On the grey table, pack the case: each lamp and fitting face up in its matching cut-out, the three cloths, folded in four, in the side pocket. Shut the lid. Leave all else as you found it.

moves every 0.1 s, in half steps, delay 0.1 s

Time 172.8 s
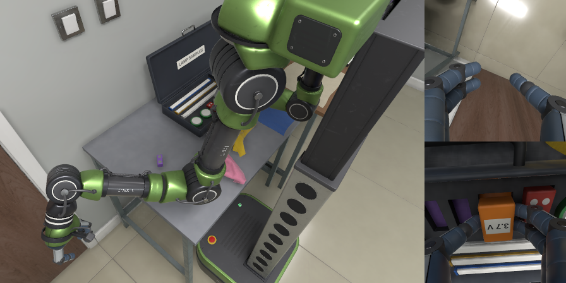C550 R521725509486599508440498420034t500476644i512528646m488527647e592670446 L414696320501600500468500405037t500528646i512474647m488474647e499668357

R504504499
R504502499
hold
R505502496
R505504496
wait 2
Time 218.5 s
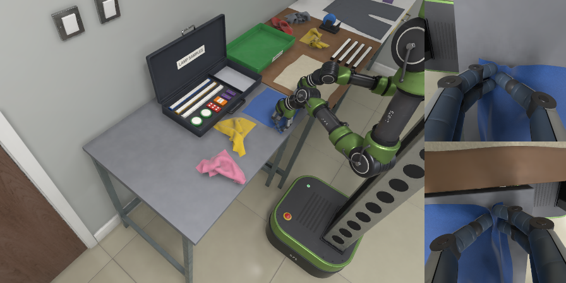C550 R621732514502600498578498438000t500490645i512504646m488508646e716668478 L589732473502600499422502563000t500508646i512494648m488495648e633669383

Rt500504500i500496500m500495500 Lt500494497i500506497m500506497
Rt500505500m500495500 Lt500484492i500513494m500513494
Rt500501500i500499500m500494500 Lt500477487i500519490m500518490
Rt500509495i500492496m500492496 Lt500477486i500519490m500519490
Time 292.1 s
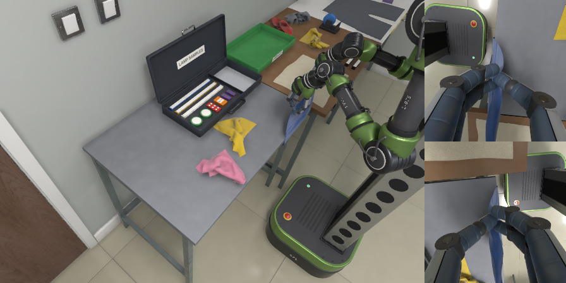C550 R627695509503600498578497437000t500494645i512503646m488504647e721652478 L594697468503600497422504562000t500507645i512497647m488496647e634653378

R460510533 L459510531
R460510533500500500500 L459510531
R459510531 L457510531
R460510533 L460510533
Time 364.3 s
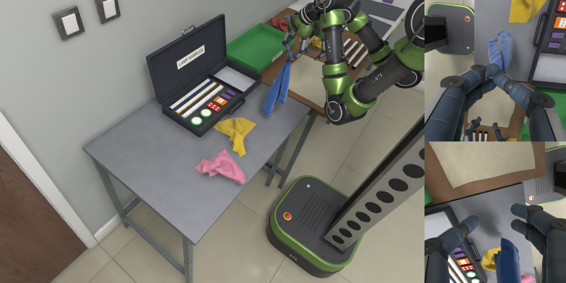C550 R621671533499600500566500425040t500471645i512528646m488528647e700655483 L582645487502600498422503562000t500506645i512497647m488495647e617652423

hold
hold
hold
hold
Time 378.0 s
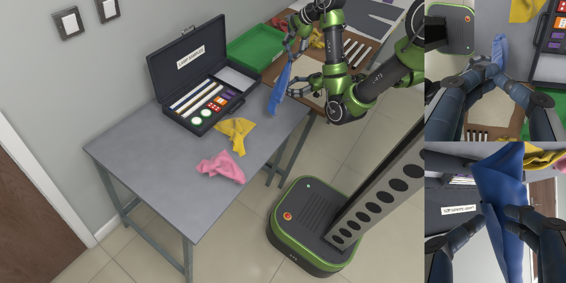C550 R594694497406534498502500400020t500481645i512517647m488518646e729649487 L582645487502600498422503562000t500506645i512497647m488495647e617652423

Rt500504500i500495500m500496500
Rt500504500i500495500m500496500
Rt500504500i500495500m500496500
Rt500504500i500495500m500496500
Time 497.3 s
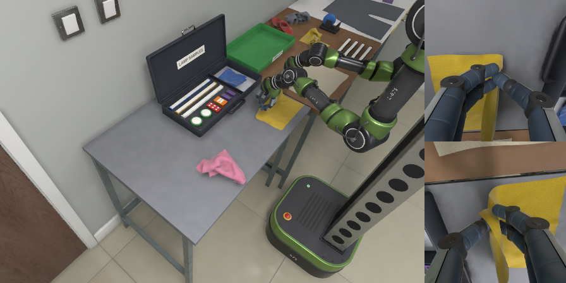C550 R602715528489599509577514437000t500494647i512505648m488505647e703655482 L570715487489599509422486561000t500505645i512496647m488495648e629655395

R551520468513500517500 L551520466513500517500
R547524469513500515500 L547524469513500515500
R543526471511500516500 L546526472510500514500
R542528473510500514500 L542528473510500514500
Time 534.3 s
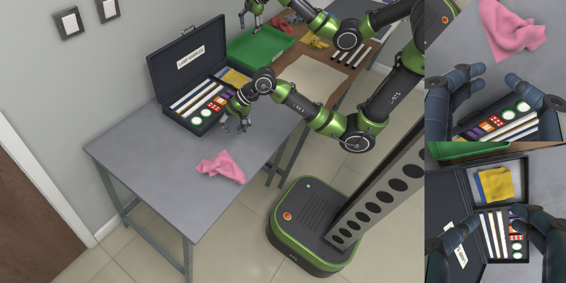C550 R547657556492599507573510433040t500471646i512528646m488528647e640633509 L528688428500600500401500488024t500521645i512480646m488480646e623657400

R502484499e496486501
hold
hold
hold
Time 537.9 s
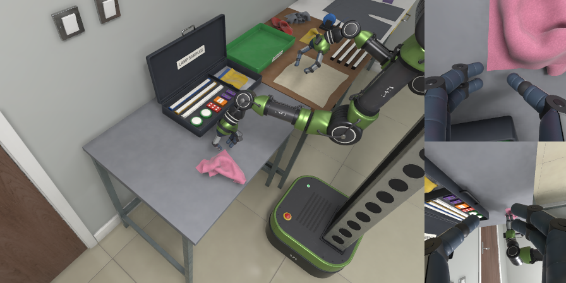C550 R610680520447574460560500420040t500471646i512528646m488528647e712653470 L523723435502600501415502448030t500524645i512477646m488477646e613654406

L503530495500498500500
L500532494
L501530496
L501526496
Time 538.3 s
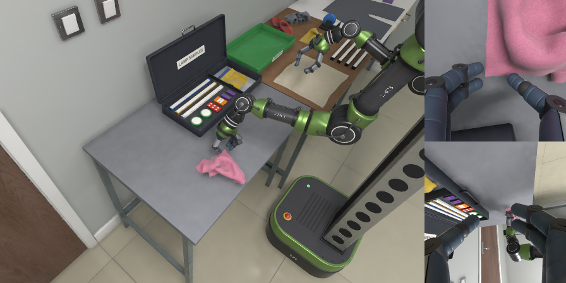C550 R610680520447574460560500420040t500471646i512528646m488528647e712653470 L523728434502600501415502447030t500524645i512477646m488477646e613654406

L503522497
L501516498
L502510499
L502506499
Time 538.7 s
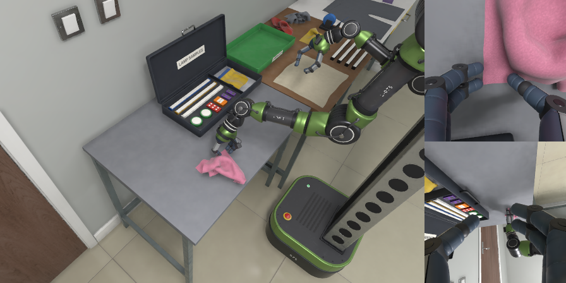C550 R610680520447574460560500420040t500471646i512528646m488528647e712653470 L523732434502600501415502447030t500524645i512477646m488477646e612654406

hold
Lt500501501
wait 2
L502504499501500498500t500496500i500505500m500505500
hold
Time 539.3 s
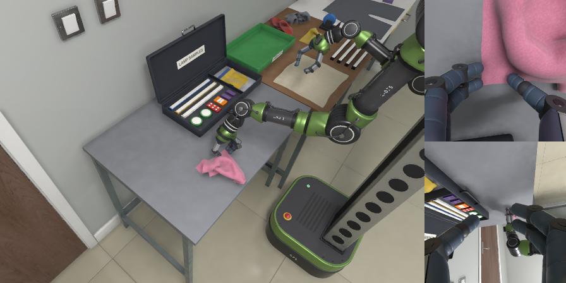C550 R610680520447574460560500420040t500471646i512528646m488528647e712653470 L523732434502600501415502447028t500523645i512478646m488478646e612654406

L502504499503500495500t500496500
Lt500496500i500505500m500505500
L504504499503500495500i500505500m500505500
L503504497503500495500t500497501m500505500
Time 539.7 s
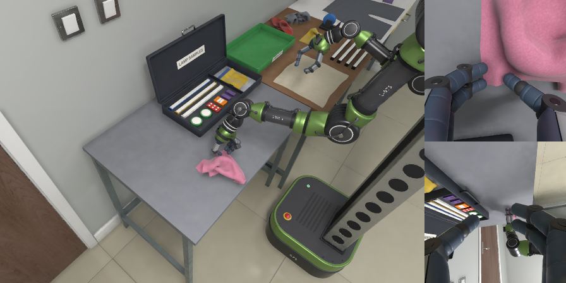C550 R610680520447574460560500420040t500471646i512528646m488528647e712653470 L523732434503600502415504447017t500518645i512484646m488484647e611654406

L503504497505500494500t500497501i500505500m500505500
L503504497505500494500t500497501i500505500m500505500
L504504499503500495500t500496500i500505500m500505500
Lt500496501i500505500m500505500
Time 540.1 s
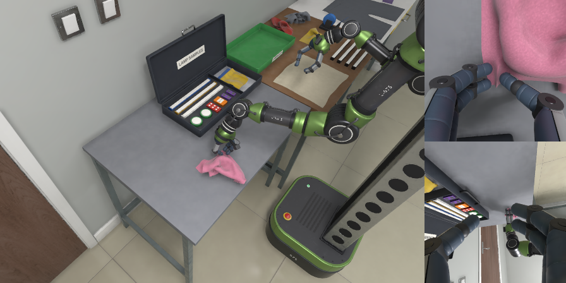C550 R610680520447574460560500420040t500471646i512528646m488528647e712653470 L522732434506600504415507447006t500513645i512489647m488489647e610653406

Lt500497501i500505500m500505500
Lt500497501i500505500m500505500
Lt500496501i500505500m500505500
Lt500496501i500505500m500505500
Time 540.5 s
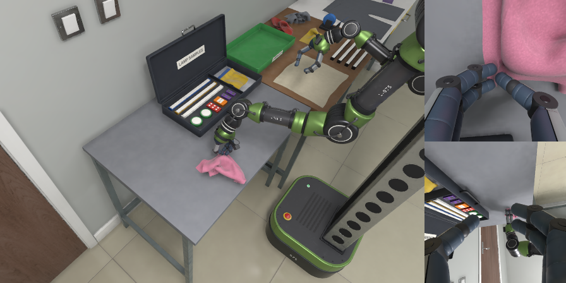C550 R610680520447574460560500420040t500471646i512528646m488528647e712653470 L522732434506600504415507447000t500508645i512494647m488494647e610653406

Lt500499500i500506499m500506499
Lt500496498i500505498m500505498
Lt500491496i500509496m500509496
Lt500487494i500511495m500511495
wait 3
L506500498
L506494498
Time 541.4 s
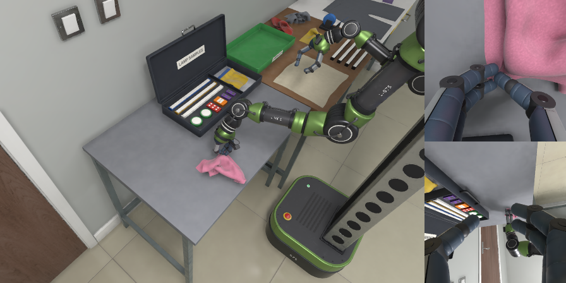C550 R610680520447574460560500420040t500471646i512528646m488528647e712653470 L522732434506600504415508447000t500507645i512496647m488496647e610653406

L506484500500502500500
L507472502500504500500
L507464502
L507460502500504500500
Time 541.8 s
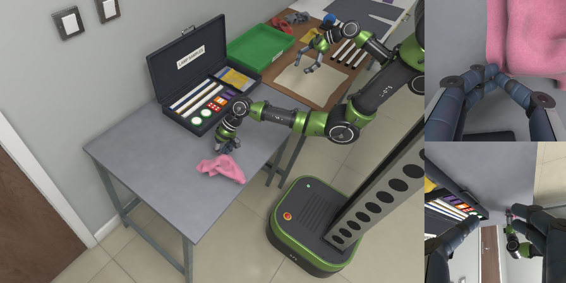C550 R610680520447574460560500420040t500471646i512528646m488528647e712653470 L523728434506600504415508449000t500507645i512496647m488496647e612654406

L507460502
L507464502
L504472501500502500500
L504480501
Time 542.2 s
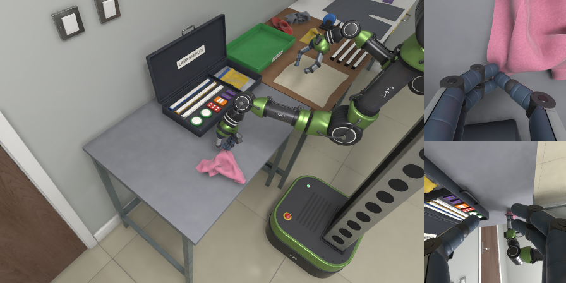C550 R610680520447574460560500420040t500471646i512528646m488528647e712653470 L524722435506600504414507450000t500507645i512496647m488496647e614654405

hold
L502494499
hold
hold
hold
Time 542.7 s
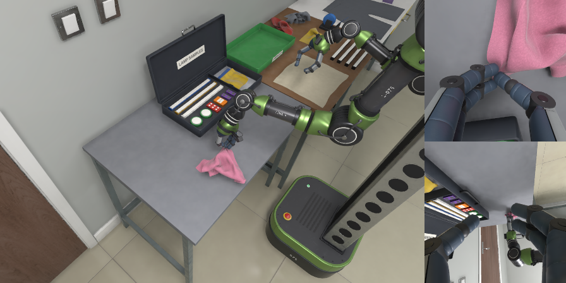C550 R610680520447574460560500420040t500471646i512528646m488528647e712653470 L524721435506600504414508450000t500507645i512496647m488496647e614654405

hold
hold
L499498498
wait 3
L504494501500502500500
L507486502501504502500
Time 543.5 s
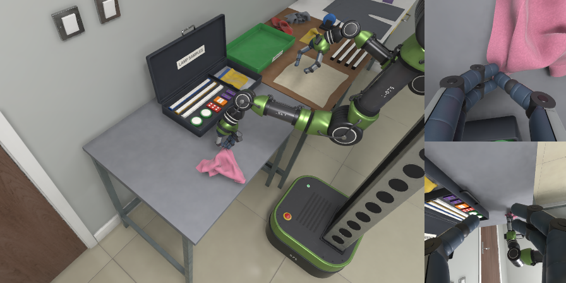C550 R610680520447574460560500420040t500471646i512528646m488528647e712653470 L524720435506600504414508450000t500507645i512496647m488496647e614654405

L509474504502508501500
L512466507502510501500
L517452508504514499500
L522442510506516498500
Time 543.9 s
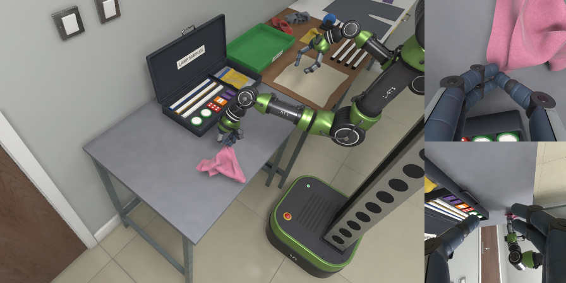C550 R610680520447574460560500420040t500471646i512528646m488528647e712653470 L526715436506600505411508455000t500507645i512496647m488496647e616655404

L524432512508520498500
L525424514508522500500
L527420515508522500500
L527416515508522500500
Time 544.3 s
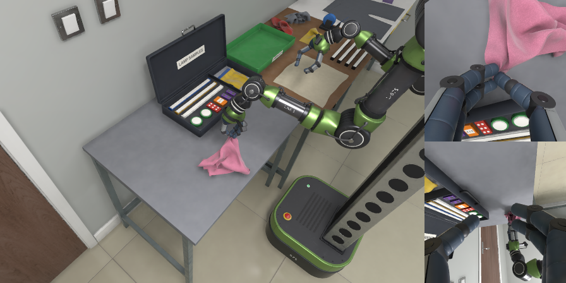C550 R610680520447574460560500420040t500471646i512528646m488528647e712653470 L529704438507599508407510466000t500507645i512496647m488496647e619655403

L528416517508524498500
L528416517508524498500
L530420518508524500500
L533420521511524501500
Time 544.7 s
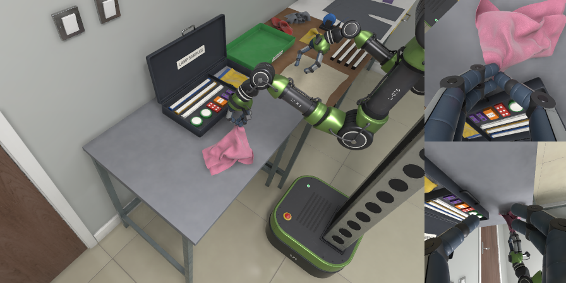C550 R610680520447574460560500420040t500471646i512528646m488528647e712653470 L534688441509599512402511481000t500507645i512496647m488496647e621655402

L536422525513526500500
L537424527513526500500
L540428530515526500500
L541430532515526502500
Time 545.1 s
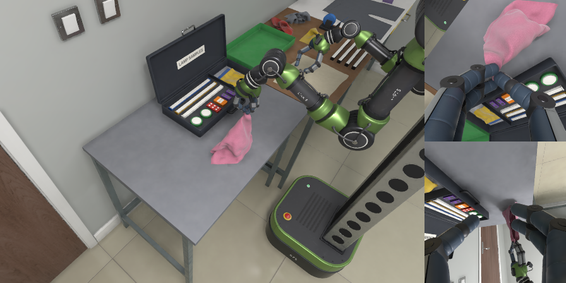C550 R610680520447574460560500420040t500471646i512528646m488528647e712653470 L541675446510598518401511497000t500507645i512496647m488496647e622655401

L543430533517526501500
L544430535518526503500
L546432535518526503500
L546432537518528503500
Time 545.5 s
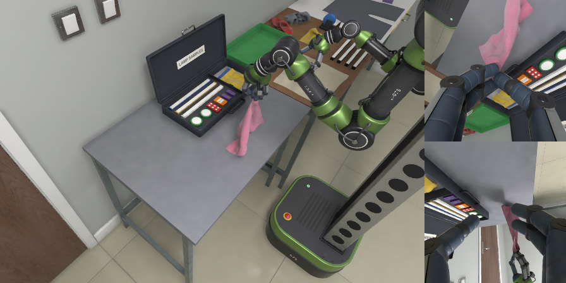C550 R610680520447574460560500420040t500471646i512528646m488528647e712653470 L548663453512596525401509514000t500507645i512496647m488496647e622655401

L544436537517528501500
L544440537517526501500
L545448539516524504500
L547454540516522504500
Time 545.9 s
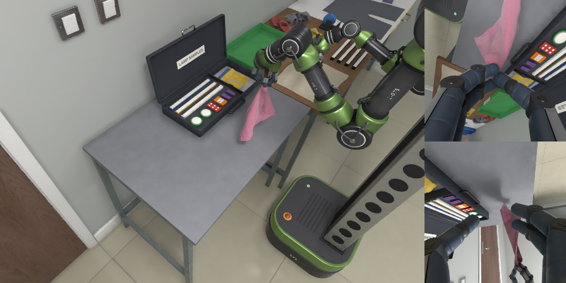C550 R610680520447574460560500420040t500471646i512528646m488528647e712653470 L556653460515593533405505530000t500507645i512496647m488496647e621655402

L548462544516522504500
L549470546516520504500
L549480548516520504500
L549484548514518504500
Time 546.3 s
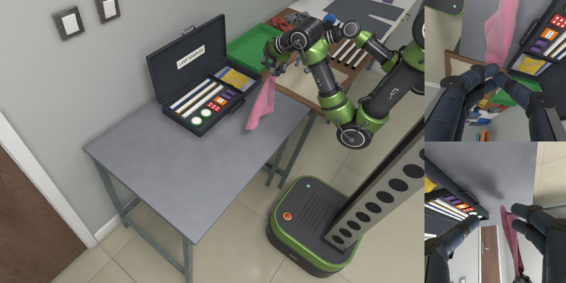C550 R610680520447574460560500420040t500471646i512528646m488528647e712653470 L564647468517591539409499542000t500507645i512496647m488496647e622655402

L549488548514518504500
L549490548514516504500
L546492545513516502500
L543492541511514503500
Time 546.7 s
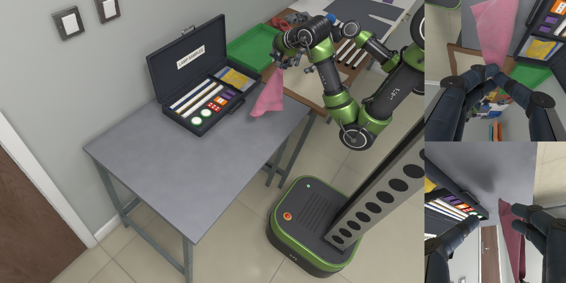C550 R610680520447574460560500420040t500471646i512528646m488528647e712653470 L572645476519588544414493550000t500507645i512496647m488496647e625655401

L535492535511512503500
L529492529509510504500
L522494519
L516496512504504501500
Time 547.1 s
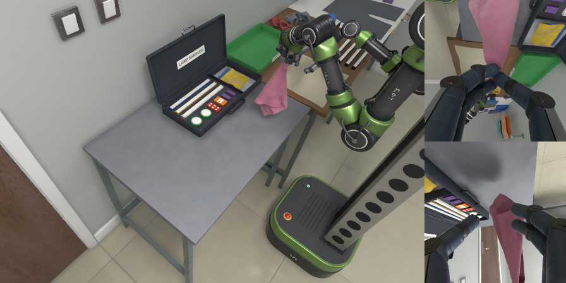C550 R610680520447574460560500420040t500471646i512528646m488528647e712653470 L577644482520586547417489555000t500507645i512496647m488496647e626655400

L510498505
L505498503502502499500
hold
hold
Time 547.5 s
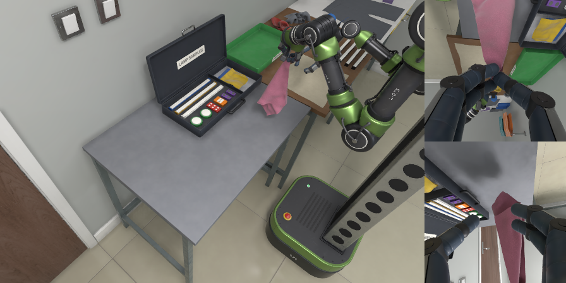C550 R610680520447574460560500420040t500471646i512528646m488528647e712653470 L578644483521586547418489556000t500506645i512496647m488496647e626655400

hold
hold
hold
hold
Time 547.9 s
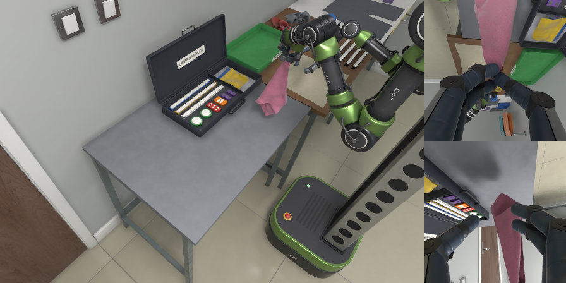C550 R610680520447574460560500420040t500471646i512528646m488528647e712653470 L578644483521586547418489556000t500506645i512496647m488496647e626655400

hold
hold
hold
hold
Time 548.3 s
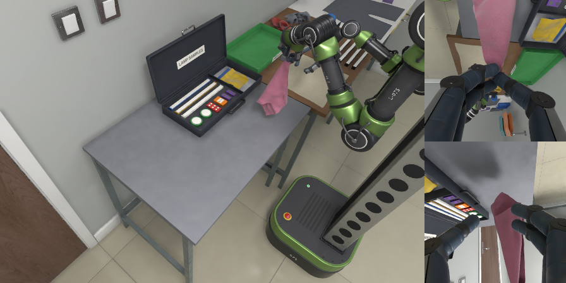C550 R610680520447574460560500420040t500471646i512528646m488528647e712653470 L578644483521586547418489556000t500506645i512496647m488496647e626655400

hold
hold
hold
hold
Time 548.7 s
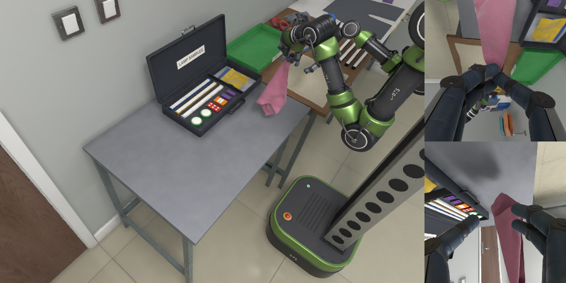C550 R610680520447574460560500420040t500471646i512528646m488528647e712653470 L578644483521586547418489556000t500506645i512496647m488496647e626655400

hold
hold
hold
hold
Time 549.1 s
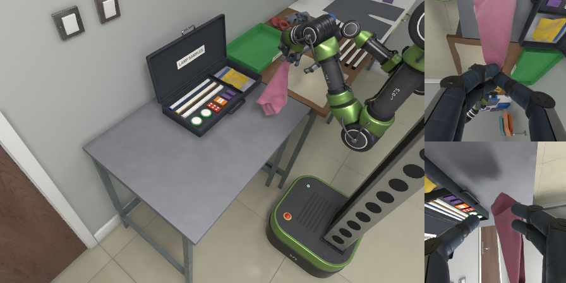C550 R610680520447574460560500420040t500471646i512528646m488528647e712653470 L578644483521586547418489556000t500506645i512496647m488496647e626655400

hold
hold
hold
hold
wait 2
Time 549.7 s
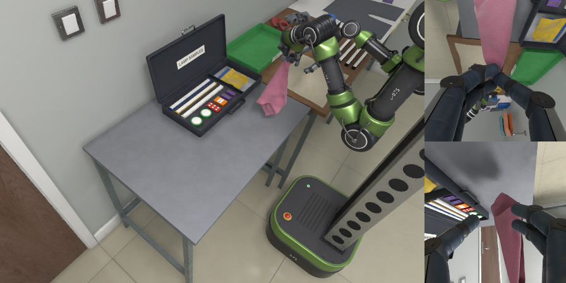C550 R610680520447574460560500420040t500471646i512528646m488528647e712653470 L578644483521586547418489556000t500506645i512496647m488496647e626655400

hold
hold
hold
hold
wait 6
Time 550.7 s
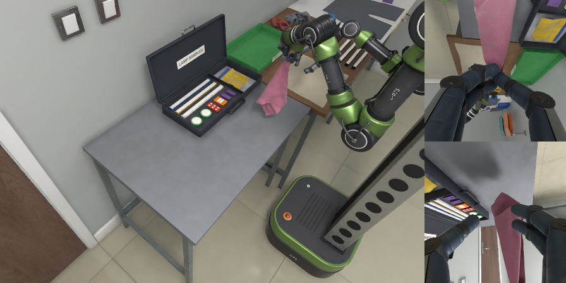C550 R610680520447574460560500420040t500471646i512528646m488528647e712653470 L578644483521586547418489556000t500506645i512496647m488496647e626655400

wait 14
R501502498 L502500499502502499500
R499504498502498499500 L500500500504504499500
R499506498501498498500 L500500500508506498500
R498506499503496497500 L500500500509508495500
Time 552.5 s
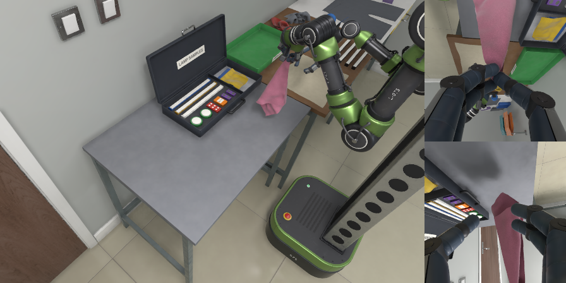C550 R610681520447575460560500420040t500471646i512528646m488528647e712653470 L578644483521585548419488557000t500506645i512496647m488496647e626655400

R498508499503496497500 L498502501510510493500
R495510497503494497500 L497504503510512493500
R495512497503494497500 L497502503512514492500
R493512498503494495500 L497502503514514492500
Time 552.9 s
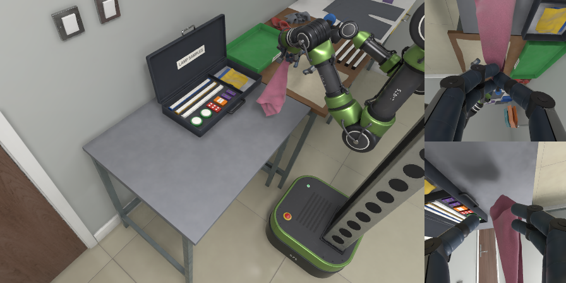C550 R609683520450576460563500422040t500471646i512528646m488528647e711653472 L578645484528581552422488561000t500506645i512496647m488496647e626655400

R493512498505494494500 L495502504516514491500
R495512497505494494500 L495502504516514491500
R495512497505492496500 L497502503515514494500
R496512499503494497500 L497502503513514494500
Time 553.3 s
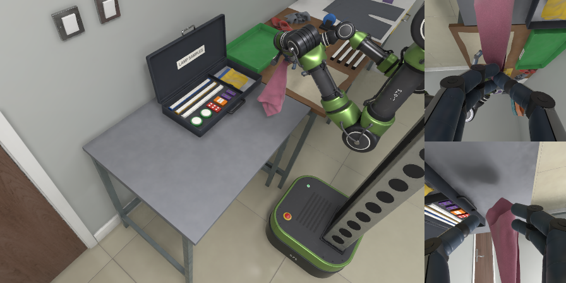C550 R608685520454579460565500424040t500471646i512528646m488528647e710654473 L577645485537574556427486567000t500506645i512496647m488496647e626655400

R496510499503494497500 L497502503513512494500
R498510499 L497500503511510495500
R498508499501496498500 L499500502509508495500
R498504499501496498500 L500500500507506496500
